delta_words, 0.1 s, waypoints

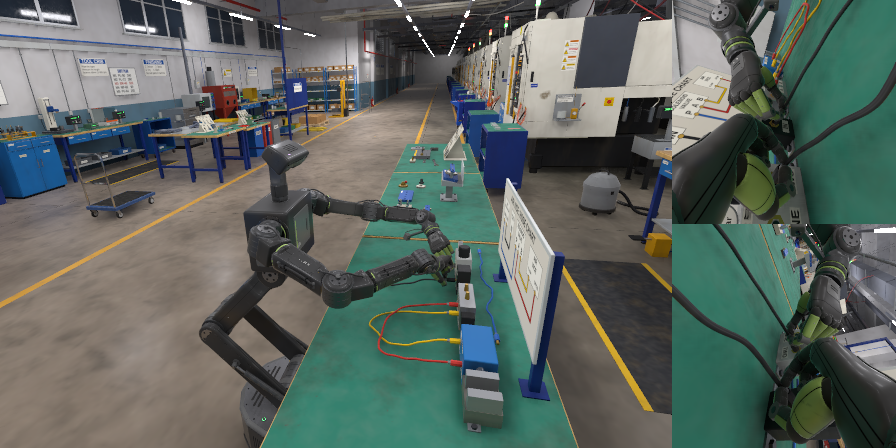R 367 707 1219, 57 82 7, 22 -24 95, 0, tips 21 36 105, 19 52 109, 6 45 63, -10 43 56, -22 42 51. L 394 704 1319, 48 81 -34, 25 25 94, 0, tips 17 -35 107, 19 -53 109, 6 -45 63, -11 -43 56, -22 -42 51. Base. Camera 743, -2 36 93, 100 5 0

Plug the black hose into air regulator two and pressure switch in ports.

R right 12 up 3 near 8 cw 1 tipright 1t500520488i505479484m500499500r501499501l501499501 L left 2 tipaway 0t503478484i505521483m500500500r501501500l501501501 B501501500
